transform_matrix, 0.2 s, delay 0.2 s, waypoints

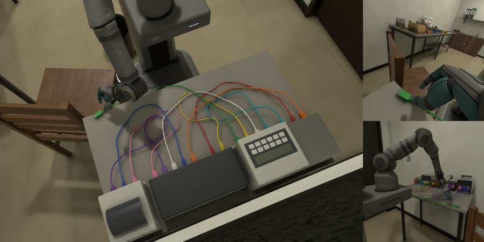R 337 -317 53, 14 -51 -85, -96 -27 1, 10, tips 13 23 104, 13 56 105, 6 36 63. Base. Camera 845 -157 974, -34 8 -94, 37 93 -5
matrix: 0.234 -0.962 0.140 0.337 -0.815 -0.273 -0.511 -0.317 0.530 0.005 -0.848 0.053; gripper: 0.010; thumb: 0.013 0.023 0.104; index: 0.013 0.056 0.105; middle: 0.006 0.036 0.063
base: 0.000 0.000 0.000

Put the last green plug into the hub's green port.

matrix: 0.241 -0.959 0.148 0.341 -0.812 -0.283 -0.511 -0.331 0.532 0.003 -0.847 0.036
